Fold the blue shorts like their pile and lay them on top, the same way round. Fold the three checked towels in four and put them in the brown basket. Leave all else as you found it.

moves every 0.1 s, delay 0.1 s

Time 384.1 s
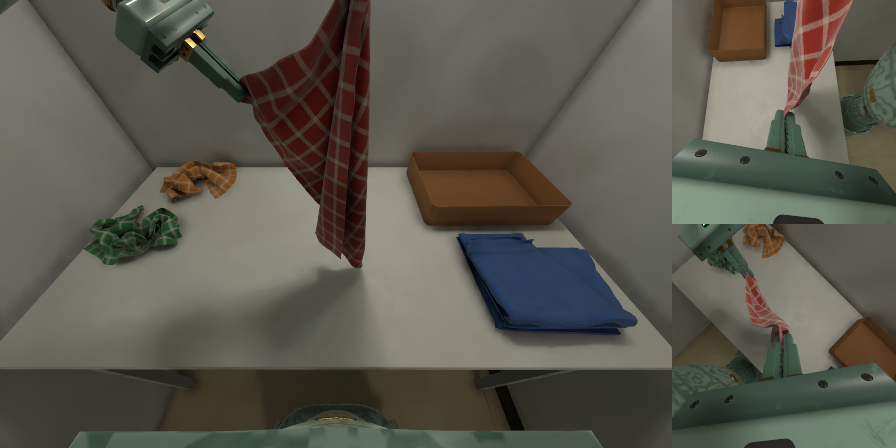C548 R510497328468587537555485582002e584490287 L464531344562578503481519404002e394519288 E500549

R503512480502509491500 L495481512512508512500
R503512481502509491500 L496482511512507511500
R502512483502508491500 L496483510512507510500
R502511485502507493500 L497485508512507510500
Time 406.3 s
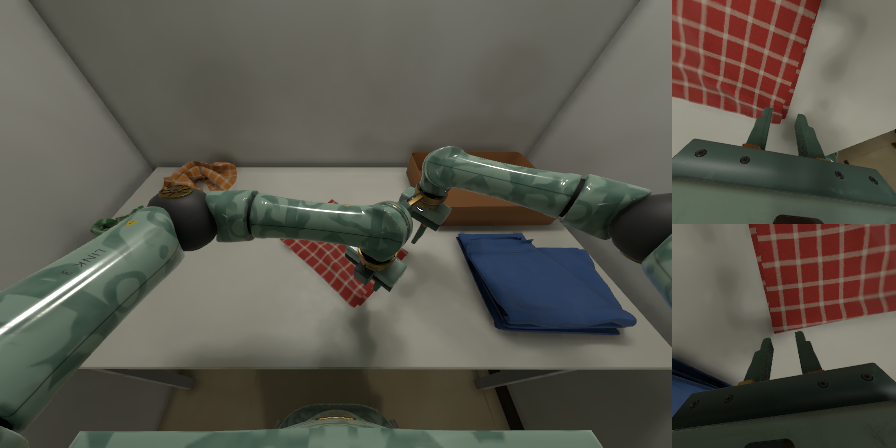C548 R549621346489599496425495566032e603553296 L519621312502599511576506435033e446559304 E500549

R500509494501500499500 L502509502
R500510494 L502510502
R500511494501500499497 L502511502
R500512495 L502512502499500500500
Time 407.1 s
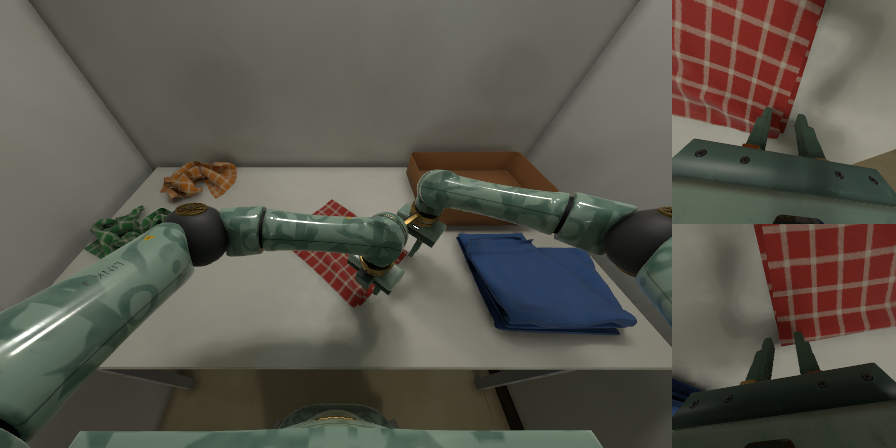C548 R549631342491600498425495566029e604558294 L521632314501600509575505435033e449566302 E500549

R500515499502500499497 L499512499499500501500
R500509500501500499497 L497508495499500501500
R499503500 L494503492499500501500
L492500491499500501500
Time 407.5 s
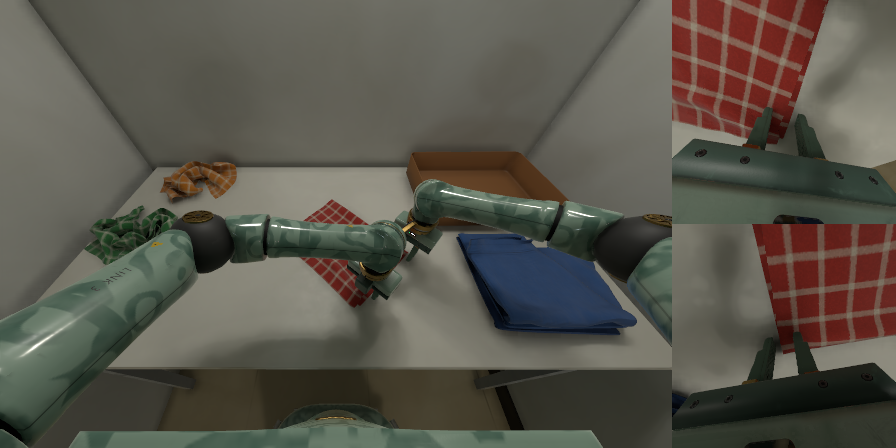C548 R549636342493600499425495566026e603561293 L520636313500600507575505434033e450569300 E500549

L492500492
L493500492
L494500493
L496499496
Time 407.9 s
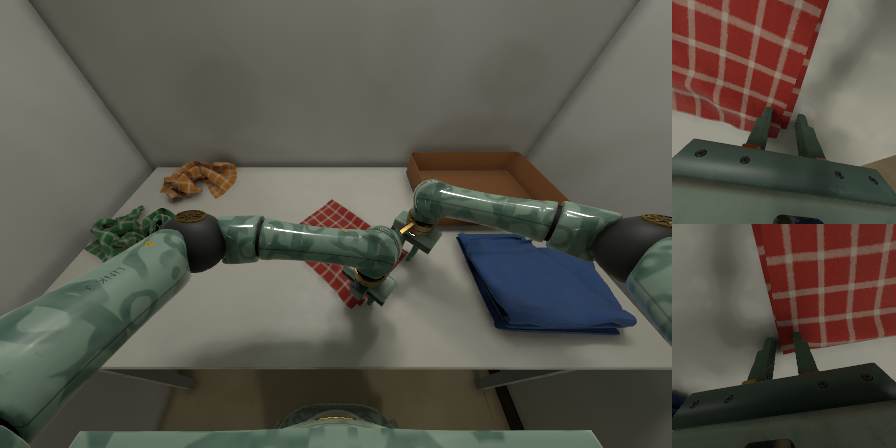C548 R549637342493600499425495566026e602561294 L517636310499600506575505434033e447569301 E500549

hold
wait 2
L500500499
R500501500 L500501499
R500502500 L500503499
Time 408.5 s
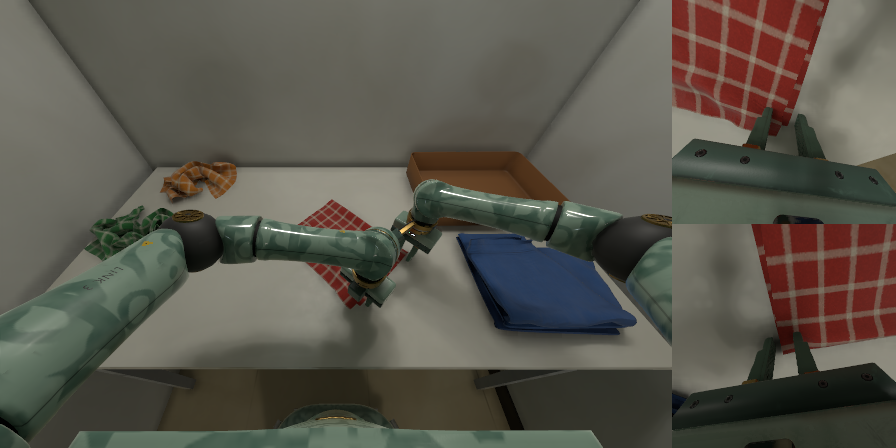C548 R549637342493600499425495566026e602561294 L516636309499600506575505434033e446569301 E500549

R500503499 L500503500
R500503499 L500503500
L500502500
L500502500
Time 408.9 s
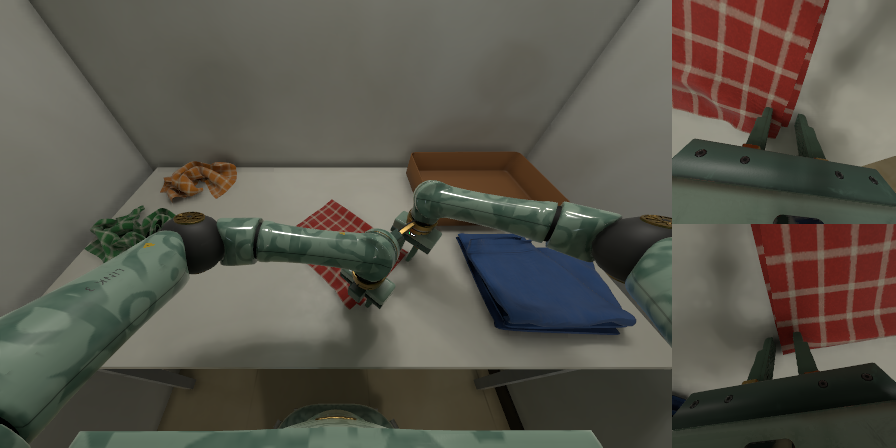C548 R549637342492600499425495566026e602561294 L516638309499600506575505434033e446570301 E500549

L500503501
R500502499500500500497 L500503501499500500497
R499503500 L499503501
R499503500500500500497 L499503501500500500496
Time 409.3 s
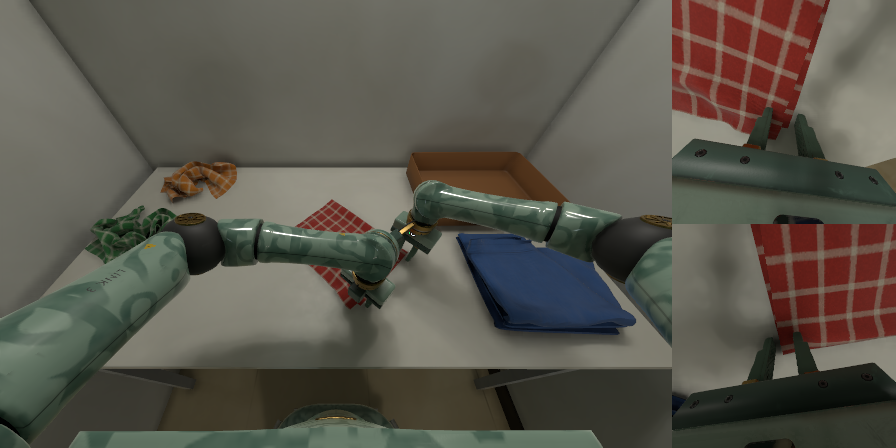C548 R549637342492600500425494566025e602562294 L516638309499600506575505434030e446570301 E500549

R499503500 L498503502
R499503500499500499497 L498502502500500500496
R498503501 L497502502
R498503501499500500497 L498502502500500499496
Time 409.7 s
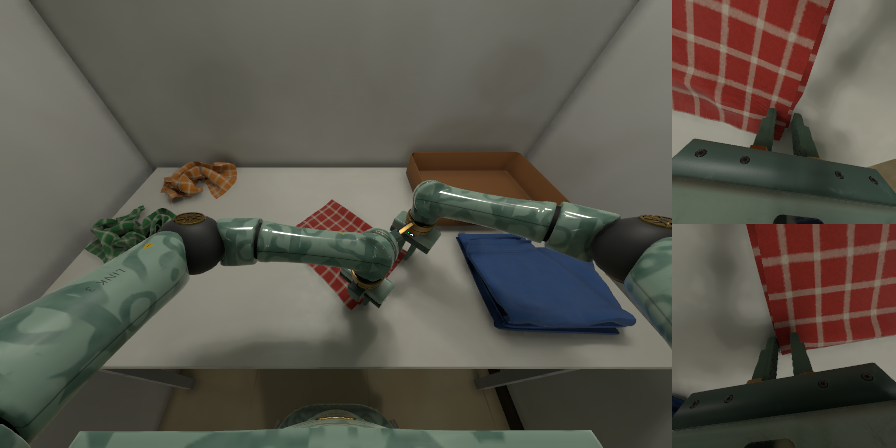C548 R549637343493600500425494566018e602562294 L516638310498600506575505434022e446570301 E500549

L498502502
R499502500500500500496 L498502502500500500496
R498502500 L497502502
R498503501499500500496 L497503502500500500495
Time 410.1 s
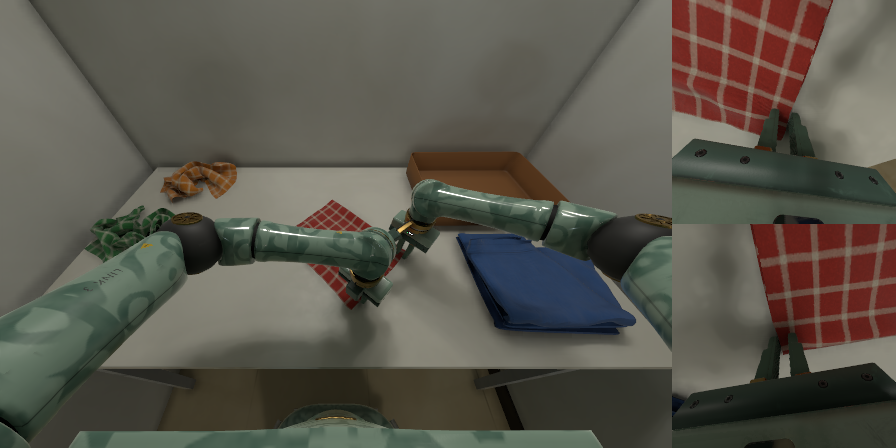C548 R548637343493600500426495566014e601562294 L515638310499600506575505434016e445570301 E500549

R498502501 L497502502
R498503501500500500497 L497502502500500500496
L498503502
R499503501500500500497 L498503502500500501497
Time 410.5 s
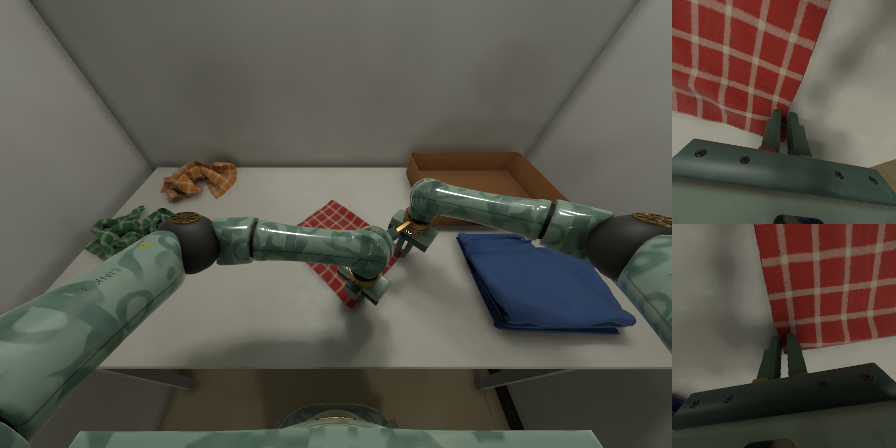C548 R548637344493600500426495567010e600562295 L514638311499600506575505434010e444570301 E500549

R499503501 L497503502
R498503501 L497503502
R498503501 L497503502
L497503502
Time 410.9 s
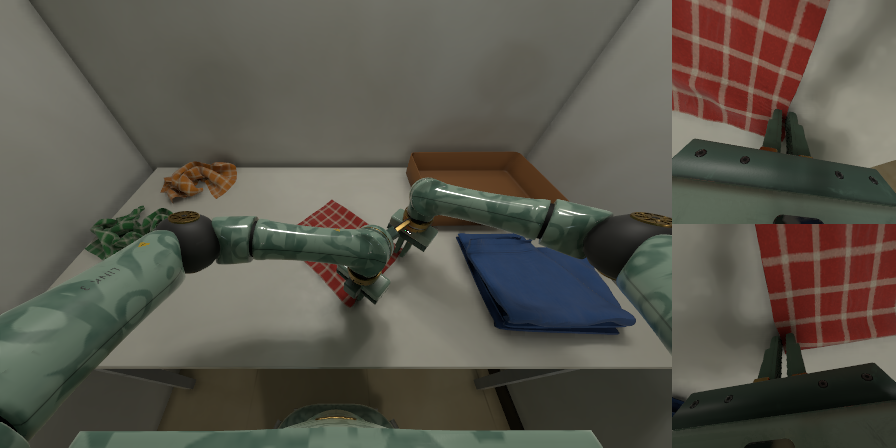C548 R547636344493600500426494567008e600562295 L514638312499600506575505434008e444569301 E500549

hold
hold
R500503500
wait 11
R500499500499499500500 L498499501
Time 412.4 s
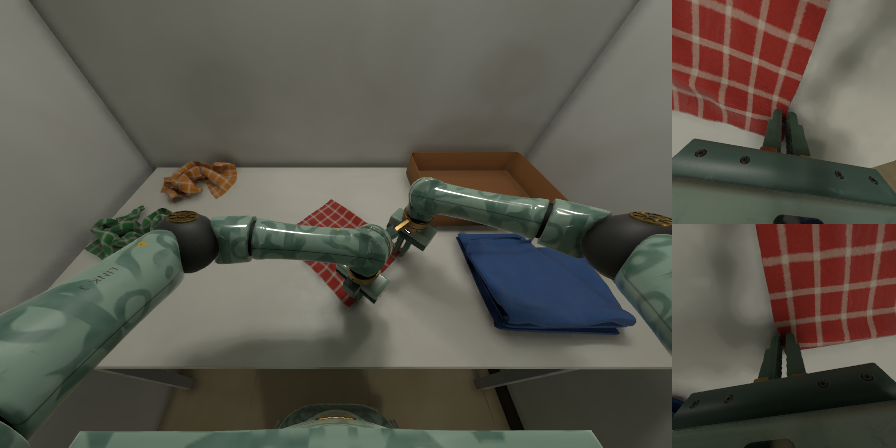C548 R547636344492600500426494567008e600562295 L513638312499600506575505434008e444569301 E500549

R499496500 L498495501
R499493501 L497492502
R499490501 L497490501500500500495
R498488502499500499495 L497488502
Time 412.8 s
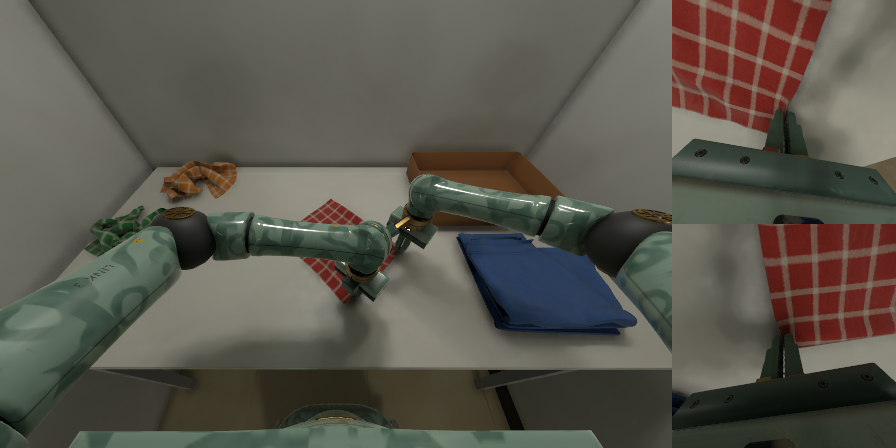C548 R547634344492600499425495566004e600561295 L512635312498600506575505434003e443568301 E500549

R496488503 L497487503
R495488504500500500500 L496488503
R495489504 L495489503
R495491503 L495491504
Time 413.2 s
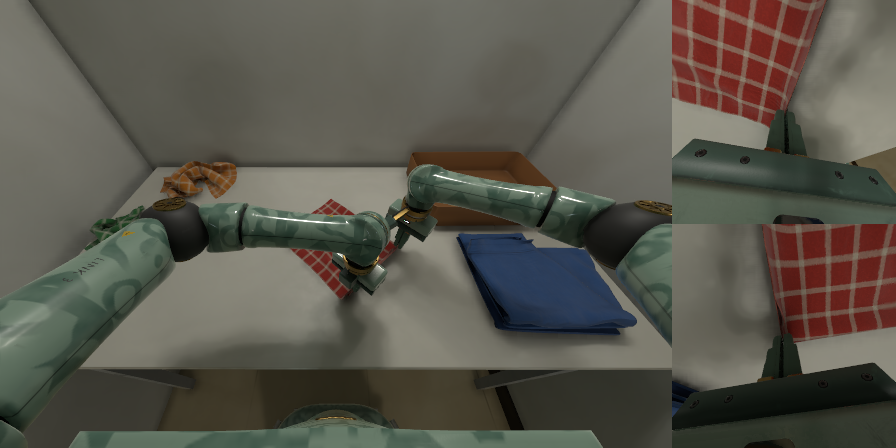C548 R545629346493600499425495566002e599558297 L511630313499600506575505434002e441564302 E500549

R496492503 L496493504
R497495502 L498496502
L499498500
hold
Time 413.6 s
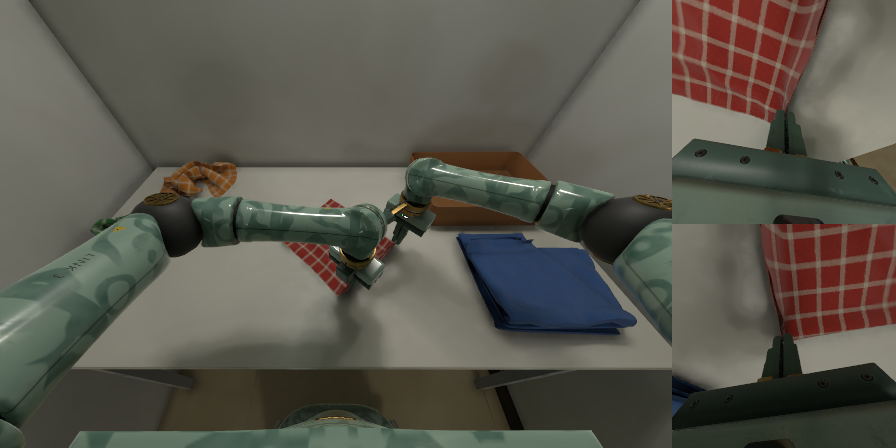C548 R543627347493600499425496566002e597557298 L510628315499600506575505434002e440562303 E500549

hold
R495493505501500501500 L496492503
R489485510 L492485507501500501500
R485480513502500501500 L489481509502500502500
R484480513502500502500 L489480509502499502500
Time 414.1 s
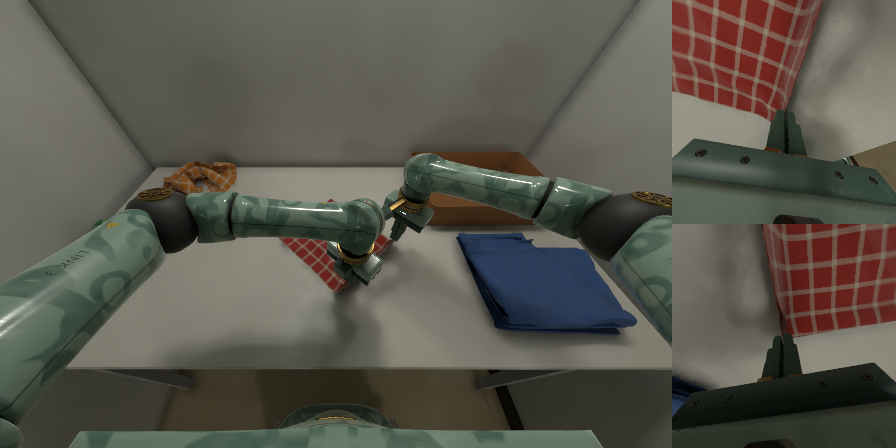C548 R541624349492600499425494566002e596556299 L508624316498600507575506434002e438560304 E500549

R486479513502500502500 L489479509502500502500
R486478512502500502500 L489478510502500502500
R485476513503500502500 L487476511502500502500
R484476513503500502500 L487475511502500502500
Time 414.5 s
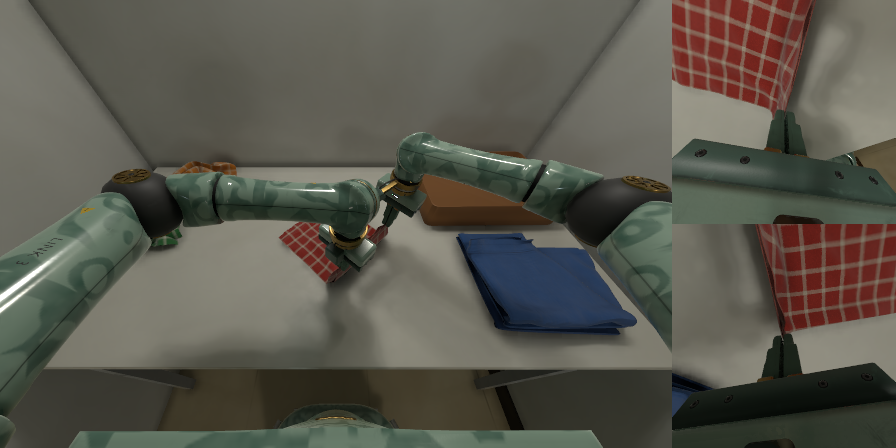C548 R535615355489599502425491566002e591552302 L503616320495599510575510435002e434553305 E500549

R484473514503501503500 L486473512503500502500
R484471514503502503500 L484472513503500503500
R482468515503502503500 L482469514503501504500e489480500
R481467516504502503500 L479467515503502504500
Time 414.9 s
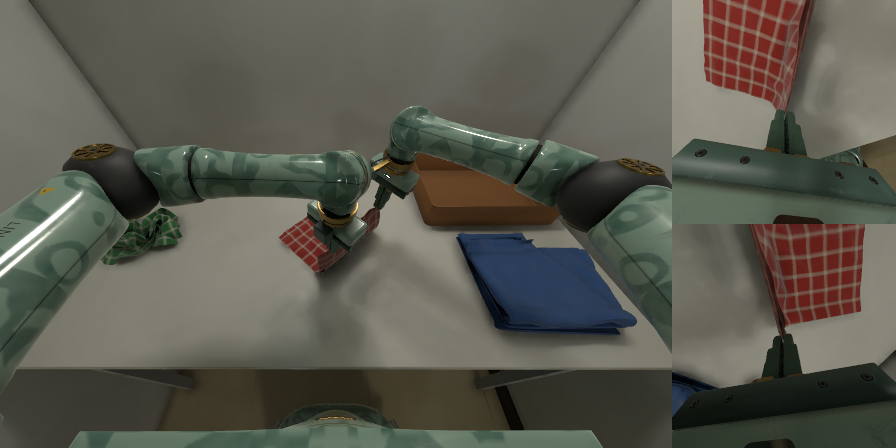C548 R528603361486599506427485566002e585547305 L497604326493599513575514435002e430544306 E500549

R481465516504503504500 L478465515504503504500
R482463515504503504500 L478464516504503504500
R486462513504503504500 L481462517504502505500
R490462511505504504500e494479502 L485462518504502505500
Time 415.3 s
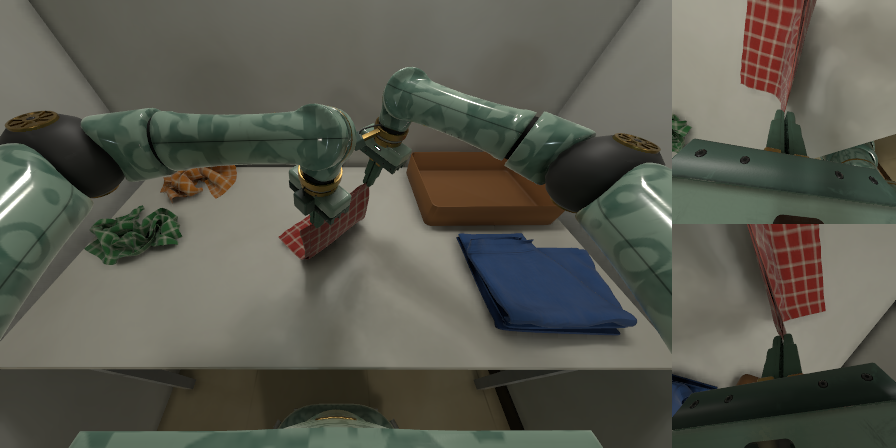C548 R520589367481597511430478568002e578540307 L488589332488597519571522433002e424534305 E500549

R497461508505507504500 L492461519504506504500
R505460506505510504500 L499460520505509504500
R514459505505511504500 L505460520506511504500
R521460505505512504500 L510461521506512504500
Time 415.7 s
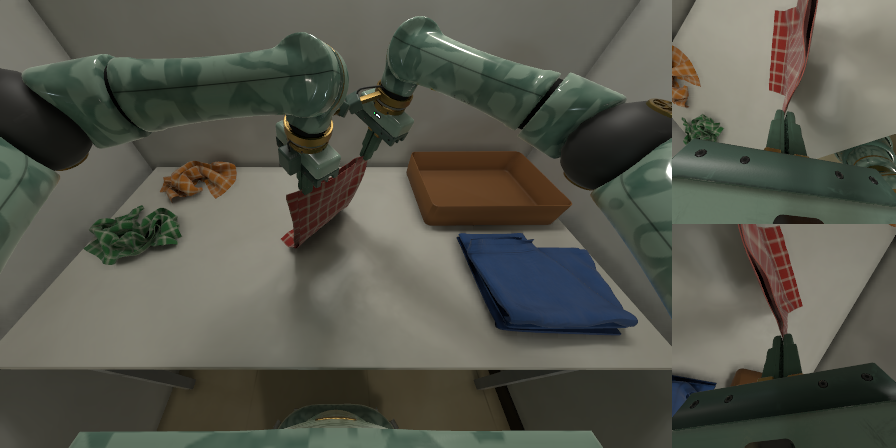C548 R518572371477595520439470573002e579531307 L484573340484595526564530429002e424524303 E500549

R525463505505512504500 L513462521505512503500e516490500
R526465505504512503500 L513464521505511503500e519493501
R524468505504511502500 L513468519505511502500
R523470505503510501500 L514471518505511501500
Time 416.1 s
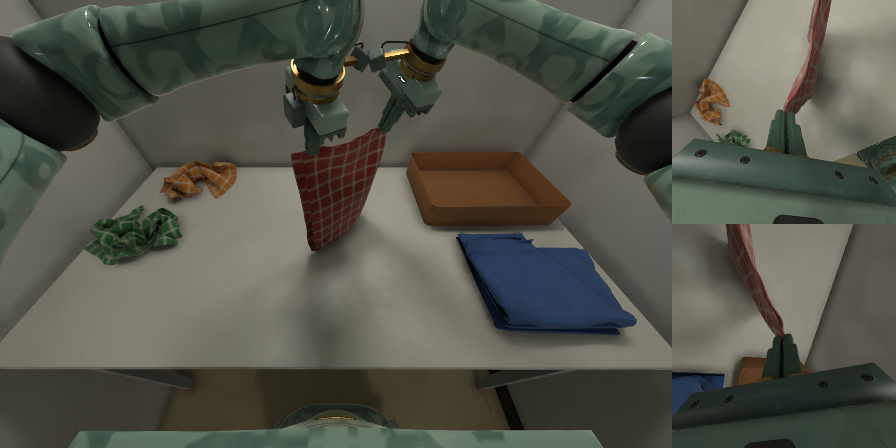C548 R528556374476592531454461580002e586524303 L488557350484593535550538422002e431519304 E500549

R522474504503509501500 L515474517504511500500
R523476504503509500500 L516476517503510500500
R522477503502508500500 L517478516503510500500
R522479503502508500500 L518479515504509499500
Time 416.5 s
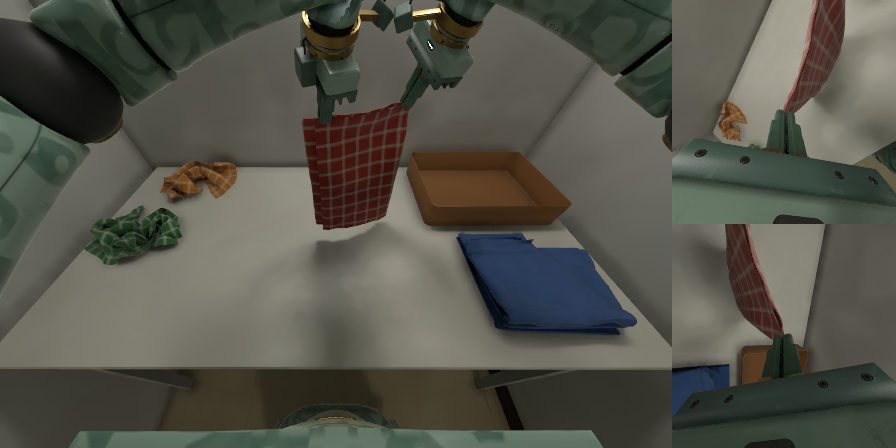C548 R538545376479590538466457583002e591519301 L495545358489591541537542417002e439517304 E500549

R521481503502507500500 L518481514503509499500
R521482503502507500500 L518482514503509499500
R520483502502507500500 L518483513503508499500
R519485502502506500500 L517485512503507499500
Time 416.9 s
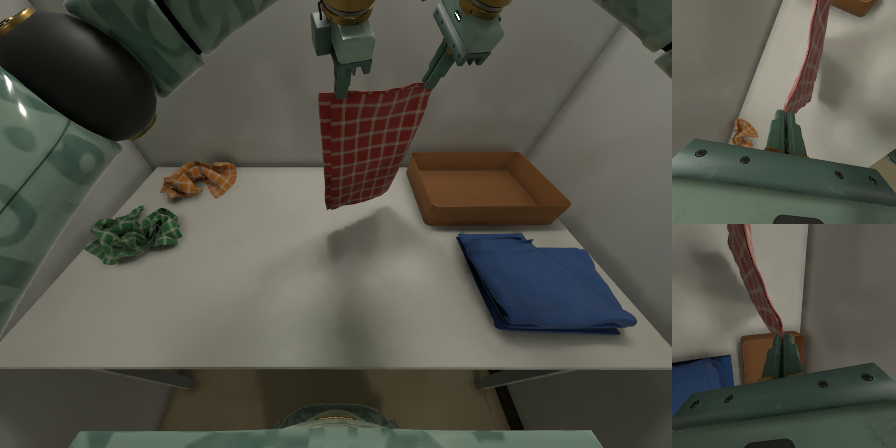C548 R547536377483589543475454586002e593515298 L502537364496589545525545414002e448516303 E500549

R512491501 L511490507502504500500
hold
hold
hold
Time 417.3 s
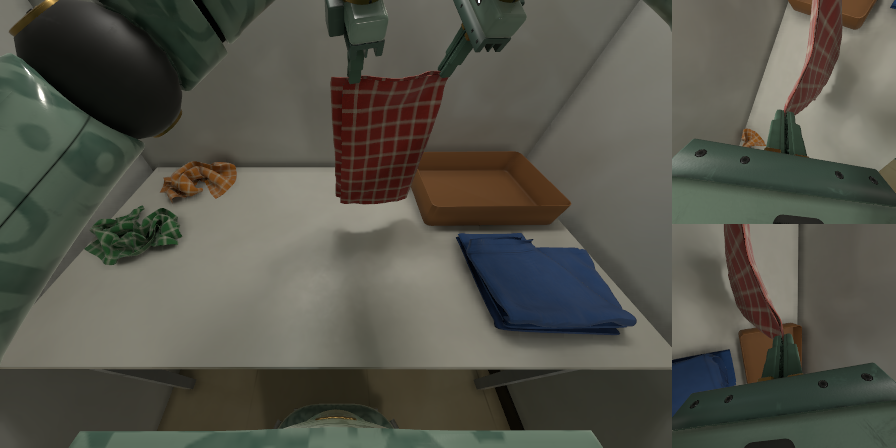C548 R552533378486588545480453586002e594514297 L507533368499588547520546414002e455515302 E500549

R499499499500501500500
hold
hold
hold
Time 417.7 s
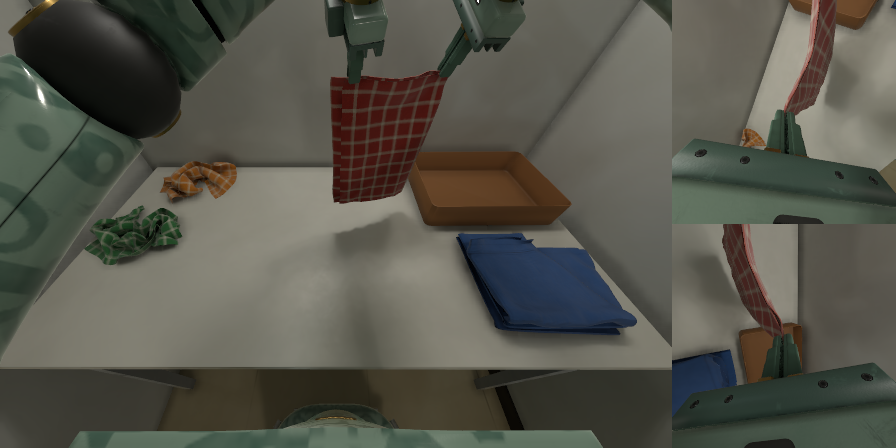C548 R552532378486588545480453586002e594514297 L507533368499588547520547414002e455515302 E500549

hold
hold
hold
hold
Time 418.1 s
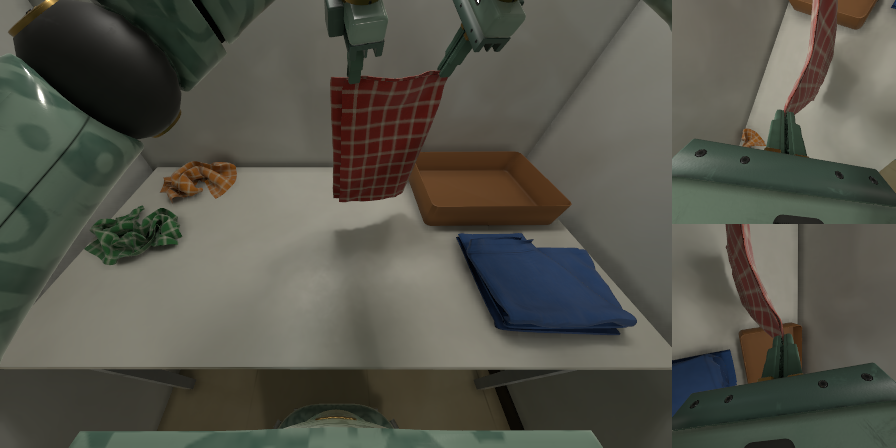C548 R552532378486588545480453586002e594514297 L507533368499588547520547414002e455515302 E500549

hold
hold
hold
hold
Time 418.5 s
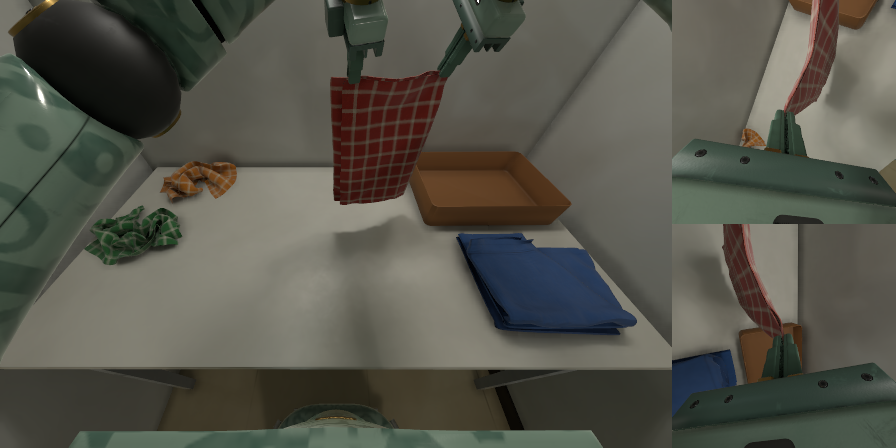C548 R552532378486588545480453586002e594514297 L507533368499588547520547414002e455515302 E500549

hold
hold
hold
hold
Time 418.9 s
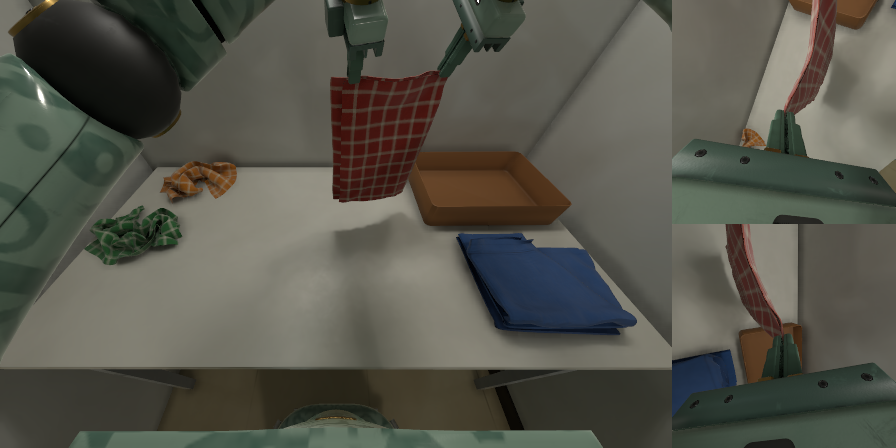C548 R552532378486588545480453586002e594514297 L507533368499588547520547414002e455515302 E500549

hold
hold
hold
hold
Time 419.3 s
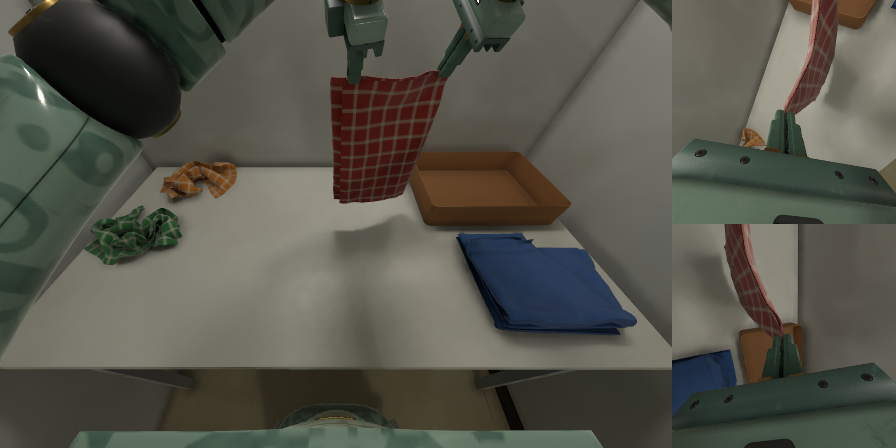C548 R552532378486588545480453586002e594514297 L507533368499588547520547414002e455515302 E500549

hold
hold
hold
hold
hold
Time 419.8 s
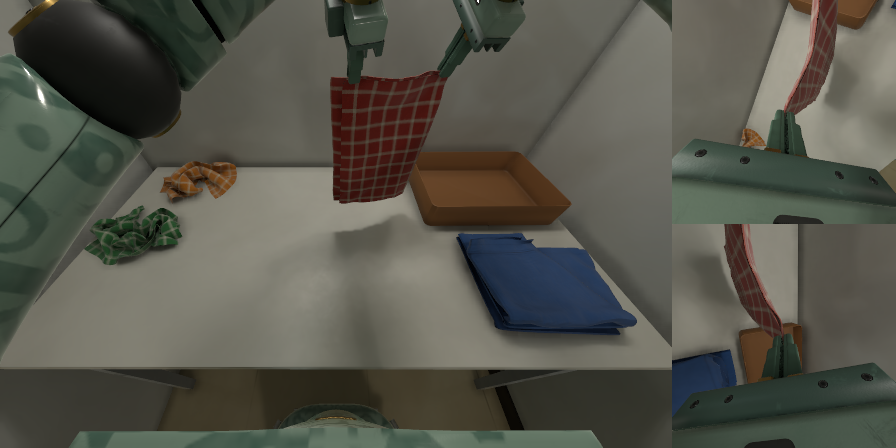C548 R552532378486588545480453586002e594514297 L507533368499588547520547414002e455515302 E500549

hold
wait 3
B502498499
B504494497
B507491495
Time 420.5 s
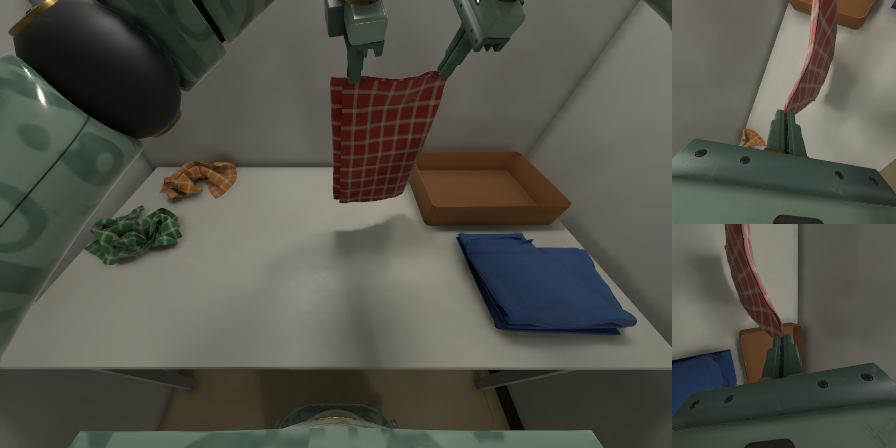C548 R552532378486588545480453586002e595514297 L507533368499588547520547414002e455515302 E500549

B509488493
B512485492
B514482491
B516479489
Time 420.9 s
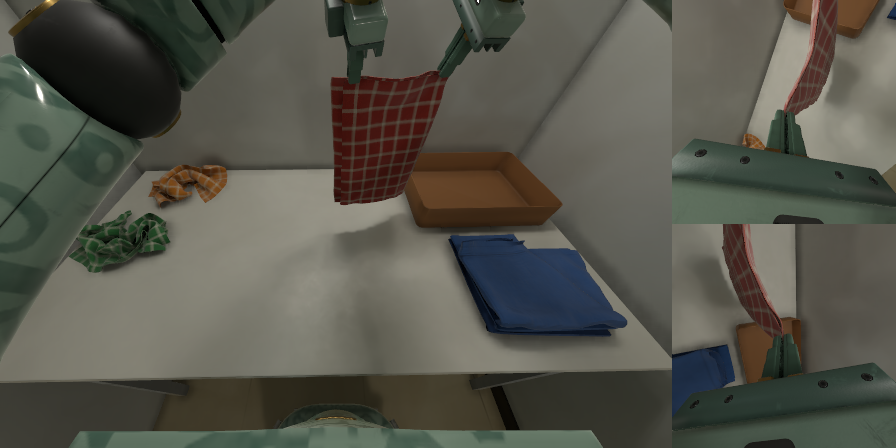C548 R552532378486588545480453586002e595514297 L507533368499588547520547414002e455515302 E500549

B517477488
B518475487
B520473486
B521471485
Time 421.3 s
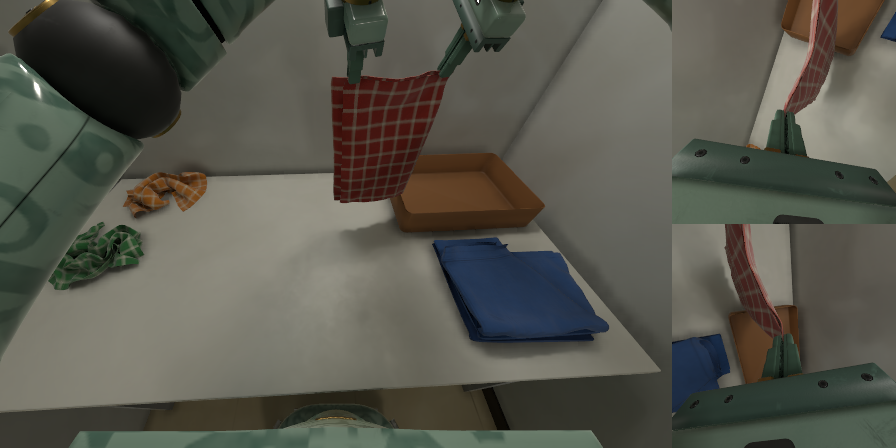C548 R552533378486588545480453586002e594514297 L507533368499588547520547414002e455515302 E500549

B522471485
B522470484
B523470484
B522470485
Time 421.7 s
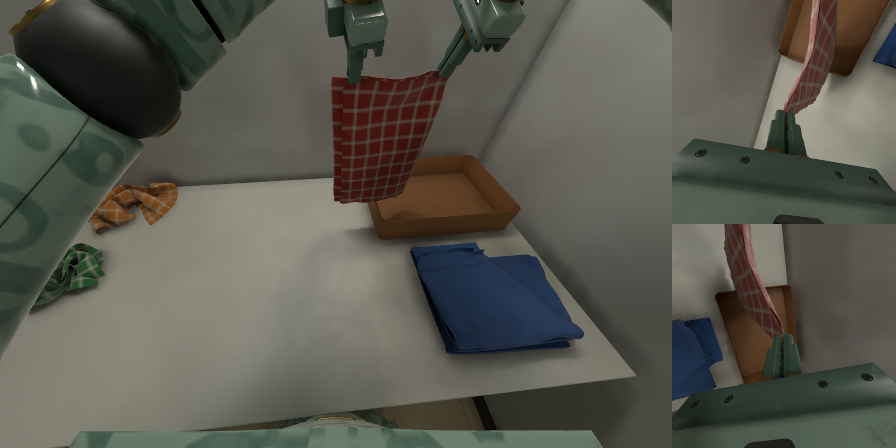C548 R552532378486588545480453586002e595514297 L507533368499588547520547414002e455515302 E500549

B522470485
B522471485
B521473485
B519474486
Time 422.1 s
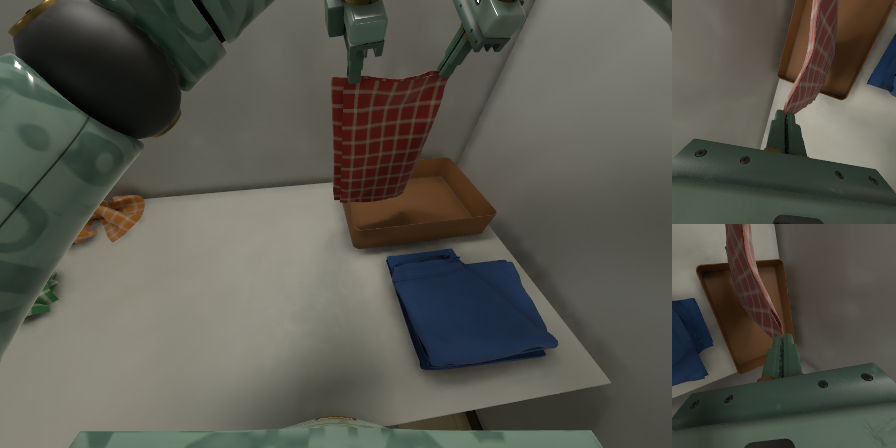C548 R552533378486588545480453586002e594514297 L507533368499588547520547414002e454515302 E500549

B518476487
B516478489
B515480490
B512483491
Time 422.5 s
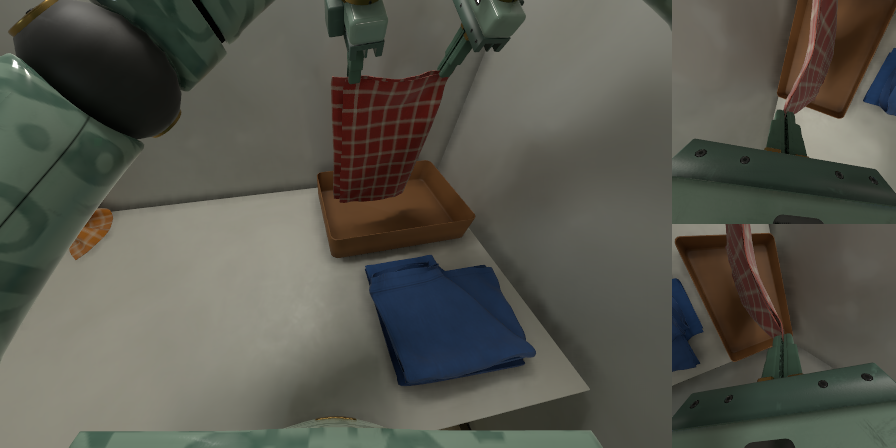C548 R552532378486588545480453586002e594514297 L507533368499588547520547414002e454515302 E500549

B510487493
B508490495
B506493496
B503496498
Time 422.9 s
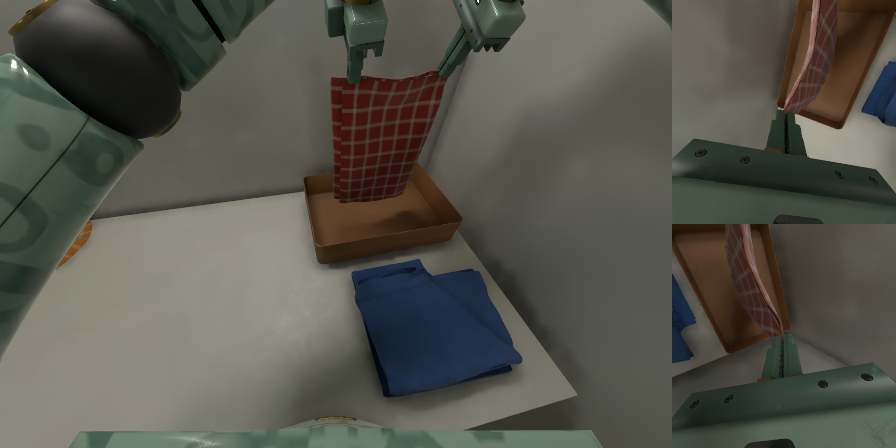C548 R552533378486588545480453586002e594514297 L507533368499588547520547414002e454515302 E500549

hold
hold
hold
L500500500500501500500
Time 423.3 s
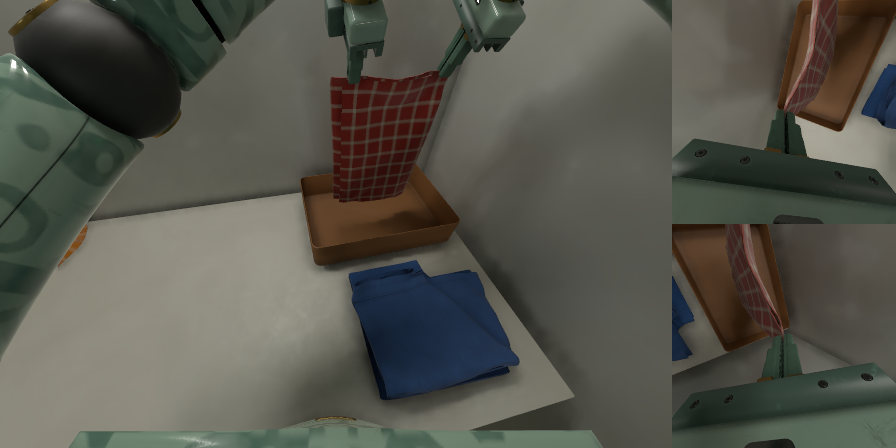C548 R552532378486588545480453586002e595514297 L507533368499588547520547414002e455515302 E500549

hold
L500499499
hold
hold
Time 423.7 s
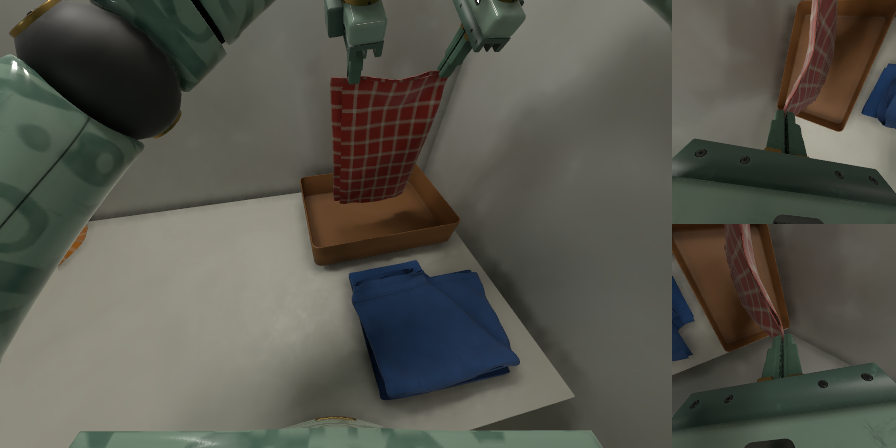C548 R552533378486588545480453586002e594514297 L507534368500588547520546414002e454515302 E500549

hold
hold
hold
hold
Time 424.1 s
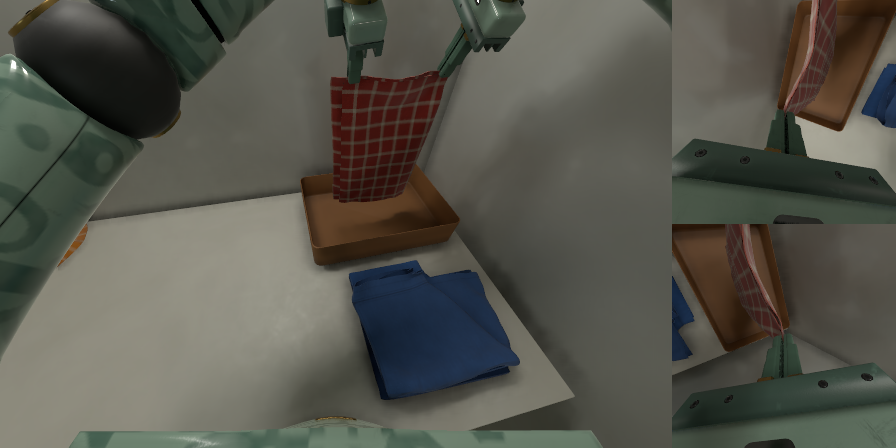C548 R552533378486588545480453586002e594514297 L507533368500588547520547414002e454515302 E500549

hold
hold
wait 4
R502505494 L501505494
R504512488499500500500 L503512488499500500500
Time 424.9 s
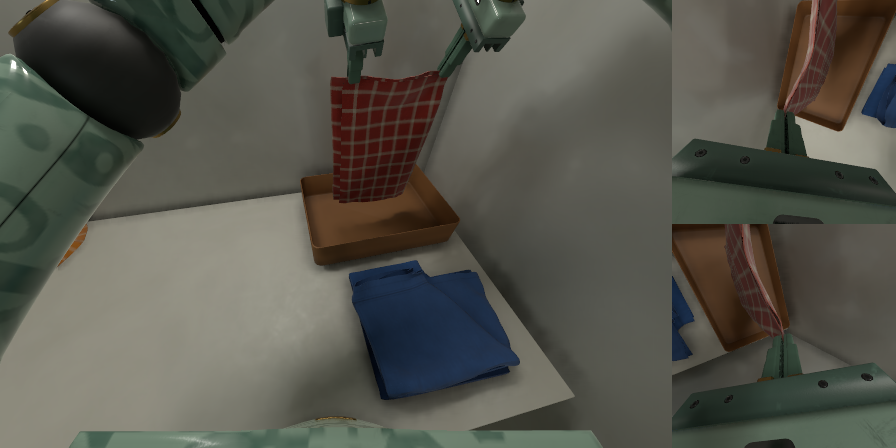C548 R552533378486588545480453586002e594514297 L507534368500588547520547414002e455515302 E500549

R505515487 L504515487
R504515489498500500500 L503514488498500500500
R503516490 L502516490
R502516492498500500500 L502516492499501499500
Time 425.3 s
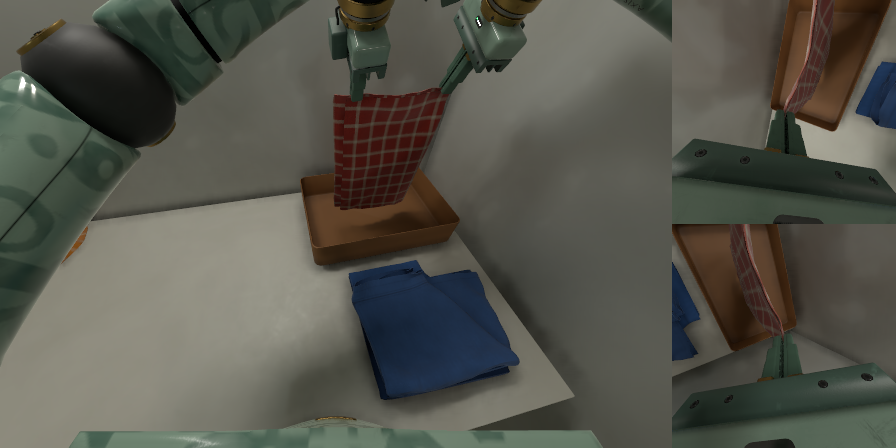C548 R554539373486589543480454587002e600517295 L508540363500589546520545413002e451518303 E500549

R502517493 L502517493498501499500
R501518494498500499500 L501518495
R501519496 L501519496
R501520498 L501520498499500500500
